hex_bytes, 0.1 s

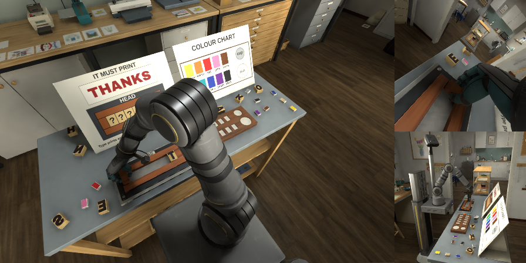R -267 624 255, 5 100 -8, -87 0 -49, 21, tips 12 20 105, 18 53 106, 3 54 105. Base. Camera 665, 0 80 60, 100 0 0

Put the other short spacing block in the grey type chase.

80B8078268027F07FDEAE800800800800800800800800800800800800
